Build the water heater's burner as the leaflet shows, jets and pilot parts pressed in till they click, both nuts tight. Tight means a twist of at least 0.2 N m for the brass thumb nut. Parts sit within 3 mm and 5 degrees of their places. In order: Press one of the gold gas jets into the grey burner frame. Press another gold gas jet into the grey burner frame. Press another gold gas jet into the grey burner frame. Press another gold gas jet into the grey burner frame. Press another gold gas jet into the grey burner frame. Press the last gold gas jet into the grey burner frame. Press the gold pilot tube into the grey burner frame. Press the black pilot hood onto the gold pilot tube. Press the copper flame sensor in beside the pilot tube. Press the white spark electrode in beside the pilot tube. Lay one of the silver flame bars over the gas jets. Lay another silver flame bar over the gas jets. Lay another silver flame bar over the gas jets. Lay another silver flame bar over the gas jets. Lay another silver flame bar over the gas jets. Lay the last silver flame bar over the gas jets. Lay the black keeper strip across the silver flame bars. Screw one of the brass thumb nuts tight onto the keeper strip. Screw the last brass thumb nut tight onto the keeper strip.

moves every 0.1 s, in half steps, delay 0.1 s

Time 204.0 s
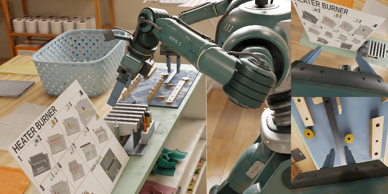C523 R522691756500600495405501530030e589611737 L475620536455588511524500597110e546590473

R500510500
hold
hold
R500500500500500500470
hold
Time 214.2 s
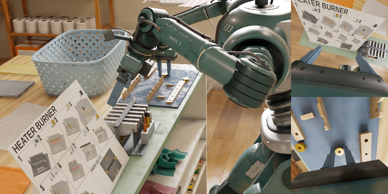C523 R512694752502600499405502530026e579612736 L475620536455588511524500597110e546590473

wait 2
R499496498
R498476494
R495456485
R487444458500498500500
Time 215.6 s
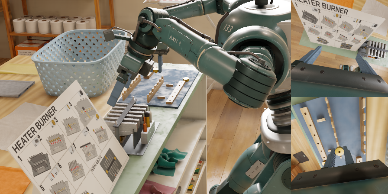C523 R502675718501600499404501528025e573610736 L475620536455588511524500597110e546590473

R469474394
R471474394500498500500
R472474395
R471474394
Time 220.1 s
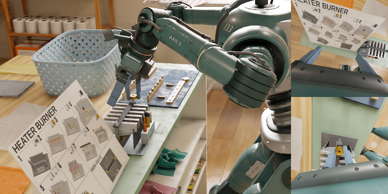C523 R481671644501600500600499507024e523612705 L475620535454588511524500597110e546590473

R502502506501526497500
hold
hold
R500500500500500500500
hold
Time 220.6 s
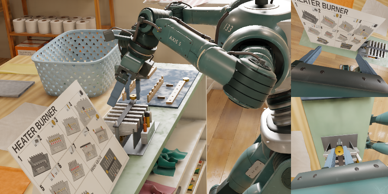C523 R481671644500600500599500488024e523612705 L475620535455588511524500597110e546590473

hold
hold
R501500504500484500510
R501502504502462499508
R501502504502430499500
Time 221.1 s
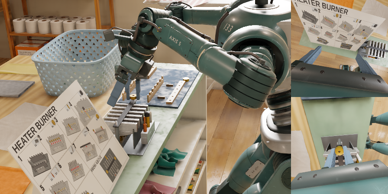C523 R481671644500600499600500491024e523612705 L475620536455588511524500597110e546590473

R500500500500404500500
R500500500500390500500e501492502
R500500500500386500500
R500498500500386500500
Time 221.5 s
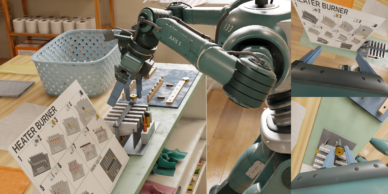C523 R481671644501600500591499542032e523612705 L475620536455588511524500597110e546590473

R500500500498388501500
R500500500498386501500e500498500
R500500500501386502500
R499498498501386502500
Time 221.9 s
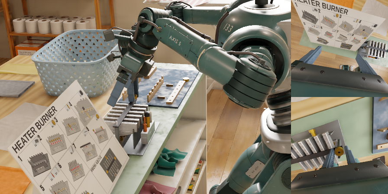C523 R481671644501600500533500595032e524612706 L475620536455588511524500597110e546590473

R499500498500384500500e497494497
R500500500500386500500
R500500500501386502500
R500500500501386502500
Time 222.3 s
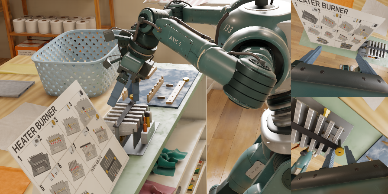C523 R481671644501600500444501583032e523611705 L475620536455588511524500597110e546590473

R500500500500386500500e500494500
R500500500500386500500
R500500500501388502500
R500502500501386502500
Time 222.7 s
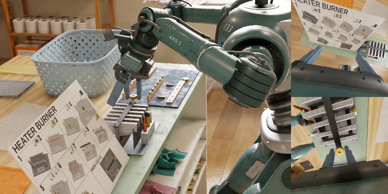C523 R481671644501600500401501516032e523610705 L475619536454588511524500597110e546590473

R500500500500386500500e501492502
R500500500500386500500
R500498500500386500500
R500500500500386500500
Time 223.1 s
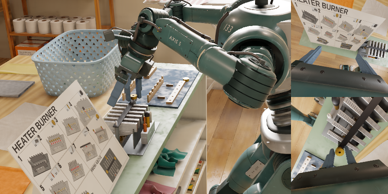C523 R481671644501600500421501439032e523610705 L475620536455588511524500597110e546590473

R500500500498386501500e500496500
R500500500498386501500
R501500502501386502500
R501502502501386502500
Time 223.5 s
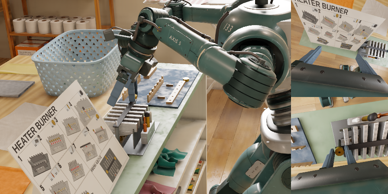C523 R481671644501600500490500400032e523609705 L475620536454588511524500597110e546590473

R500500500500396500500
R500500500500432500500e501492502
R499500498500474500500
hold
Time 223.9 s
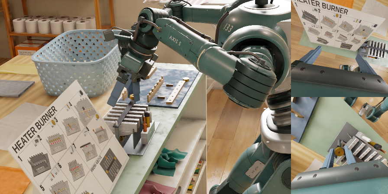C523 R482671644501600500553499415032e523609705 L475620536455588511524500597110e546590473

R500498500498500501500
hold
R500500500500500500500
hold
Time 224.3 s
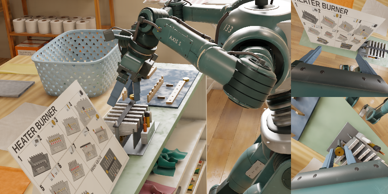C523 R482671644501600500557499418032e523609706 L475620536454588511524500597110e546590473

R500500500500508500468
R498500501500546500500
R500500500500588500500
R500500500500612500500
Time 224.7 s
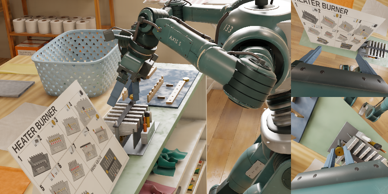C523 R481671644501600500547499411025e523609705 L475620536454588511524500597110e546590473

R500500500499616498500e500498500
R500500500499618498500
R500500500499618498500
R500500500499618498500
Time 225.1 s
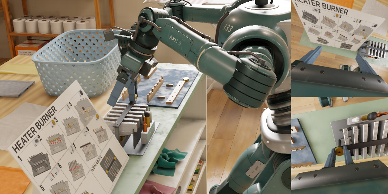C523 R481671644501600500468500405024e523609705 L475620536454588511524500597110e546590473

R500500500499616498500e500502500
R500500500499618498500
R500500500499616498500
R501500502499616498500e500500500
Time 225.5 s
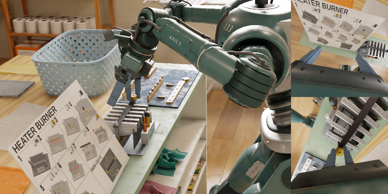C523 R481671644501600500408500461024e523610705 L475620536454588511524500597110e546590473

R501500502499616498500
R501500502499618498500
R503500501499618498500e500500500
R503500501499618496500
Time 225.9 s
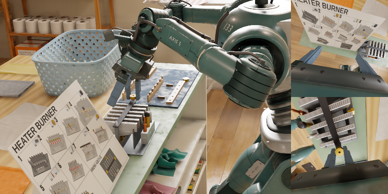C523 R481671644500600500405500532024e523611706 L475620535455588511524500597110e546590473

R503500501499616496500
R503500501499616496500
R503500501499616498500e500500500
R502500499499616498500
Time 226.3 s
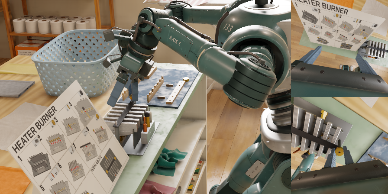C523 R481671644500600500461500592024e523611705 L475620536455588511524500597110e546590473

R502500499499618498500
R502500499499618498500e500502500
R502500499499616498500
R502500499497616499500
